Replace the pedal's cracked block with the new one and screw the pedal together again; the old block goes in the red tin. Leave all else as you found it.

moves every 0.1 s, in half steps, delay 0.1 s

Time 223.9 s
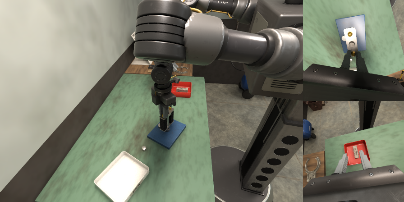C538 R532619475563577487479500402036e546530487 L507626379500600500561500421017e505524327

L500500500500374500500
L500500500500376500500e499506496
L500500500500376500500
L500500500500376500500
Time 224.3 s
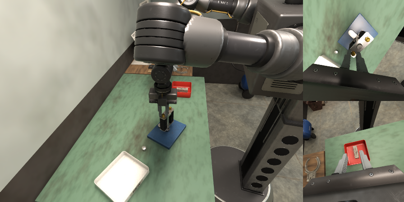C538 R532619475563577487479500402036e546530487 L507625379500600500600500496017e504525326

L502500500500376500500e499506496
L502498500500376500500
L500498500500376500500
L500500500500376500500e499506496
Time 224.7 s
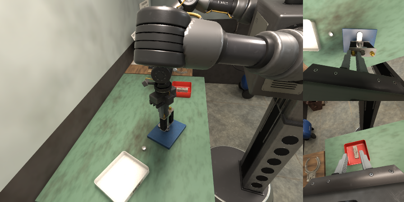C538 R532619475563577487479500402036e546530487 L507625379500600500567500574017e504527326

L500500500500376500500
L500500500500374500500
L500500500500376500500e499506496
L500500500500376500500
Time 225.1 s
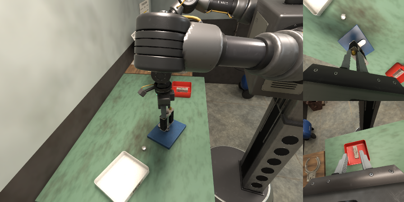C538 R532619475563577487479500402036e546530487 L507625379500600500487500599017e504529325

L500500500500376500500
L502500500500376500500e500506502
L500500500500376500500
L500502500500376500500
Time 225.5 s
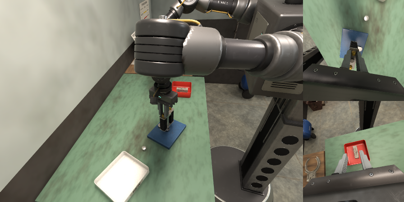C538 R532619475563577487479500402036e546530487 L507625379500600500416500553017e504530324

L500504500500376498500
L500506500500376500500e498508500
L500506500500406500500
L502502500500452500500
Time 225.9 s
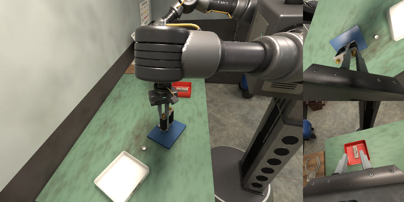C538 R532619475563577487479500402036e546530487 L507626379500600500405500470017e503532324

hold
hold
L502500500500502500483
hold
hold
